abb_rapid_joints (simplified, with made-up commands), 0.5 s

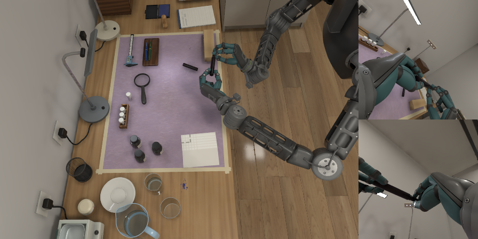R joints 27 14 -68 99 -95 -85 101, 531 -23 254, 98 -19 0, -4 -21 98, 7, tips 16 33 124, 25 54 126, 6 58 124, -10 43 56. L joints 29 46 -37 103 123 -29 20, 553 81 260, -15 -99 -6, -99 15 0, 12, tips 15 -33 124, 24 -59 125, 6 -60 125, -10 -41 61. Torso joints 375. Base. Camera 624 814 1243, 6 -47 -88, -100 0 -7
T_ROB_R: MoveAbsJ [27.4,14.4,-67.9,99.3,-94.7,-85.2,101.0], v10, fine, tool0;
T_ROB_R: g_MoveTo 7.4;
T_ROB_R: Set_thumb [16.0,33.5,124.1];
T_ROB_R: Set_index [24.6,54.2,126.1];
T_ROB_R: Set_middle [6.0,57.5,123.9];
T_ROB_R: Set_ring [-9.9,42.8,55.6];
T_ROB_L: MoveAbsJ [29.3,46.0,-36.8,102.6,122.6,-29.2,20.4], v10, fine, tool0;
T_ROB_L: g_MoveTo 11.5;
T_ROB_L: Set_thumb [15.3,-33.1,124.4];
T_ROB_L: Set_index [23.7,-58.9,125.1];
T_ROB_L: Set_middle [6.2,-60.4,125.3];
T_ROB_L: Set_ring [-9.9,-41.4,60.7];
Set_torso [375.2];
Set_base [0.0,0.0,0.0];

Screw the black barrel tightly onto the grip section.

T_ROB_R: MoveAbsJ [27.5,14.4,-67.9,99.2,-94.7,-85.2,101.0], v10, fine, tool0;
T_ROB_R: g_MoveTo 0.0;
T_ROB_R: Set_thumb [19.2,47.6,119.7];
T_ROB_R: Set_index [21.8,44.0,122.2];
T_ROB_R: Set_middle [5.8,54.1,122.4];
T_ROB_R: Set_ring [-10.0,42.8,56.0];
T_ROB_L: MoveAbsJ [22.8,16.7,-12.8,81.1,134.7,-63.9,-50.2], v300, fine, tool0;
T_ROB_L: g_MoveTo 0.0;
T_ROB_L: Set_thumb [15.2,-37.0,123.5];
T_ROB_L: Set_index [23.4,-57.0,124.5];
T_ROB_L: Set_middle [6.1,-57.9,124.4];
T_ROB_L: Set_ring [-9.9,-41.4,61.3];
